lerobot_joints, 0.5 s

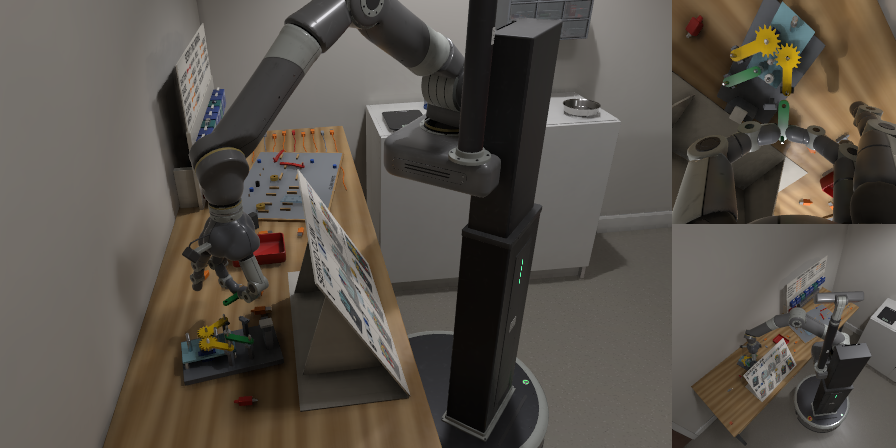R joints -77 49 1 82 -16 58 68, 200 626 959, 0 0 -100, 100 -10 0, 5, tips 0 -17 158, 30 95 177, 0 12 161, -30 94 176. Torso joints 850. Base. Camera -486 1220 1611, 52 -70 -50, -81 -58 -4
{"j1.pos": -77.0, "j2.pos": 48.7, "j3.pos": 0.7, "j4.pos": 81.9, "j5.pos": -16.5, "j6.pos": 57.7, "j7.pos": 68.4, "grip.pos": 3, "thumb_x.pos": 0.0, "thumb_y.pos": -16.5, "thumb_z.pos": 158.4, "index_x.pos": 30.3, "index_y.pos": 94.6, "index_z.pos": 176.5, "middle_x.pos": 0.0, "middle_y.pos": 11.9, "middle_z.pos": 160.7, "ring_x.pos": -30.3, "ring_y.pos": 94.4, "ring_z.pos": 176.3, "t1.pos": 850.1, "forward.pos": 0.0, "left.pos": 0.0, "turn_left.pos": 0.0}

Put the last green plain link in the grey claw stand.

{"j1.pos": -78.9, "j2.pos": 53.0, "j3.pos": 1.2, "j4.pos": 77.0, "j5.pos": -17.1, "j6.pos": 57.9, "j7.pos": 68.4, "grip.pos": 0, "thumb_x.pos": 0.0, "thumb_y.pos": -8.7, "thumb_z.pos": 154.3, "index_x.pos": 30.3, "index_y.pos": 95.3, "index_z.pos": 176.0, "middle_x.pos": 0.0, "middle_y.pos": 0.0, "middle_z.pos": 153.6, "ring_x.pos": -30.3, "ring_y.pos": 94.5, "ring_z.pos": 176.3, "t1.pos": 850.2, "forward.pos": 0.0, "left.pos": 0.1, "turn_left.pos": 0.0}
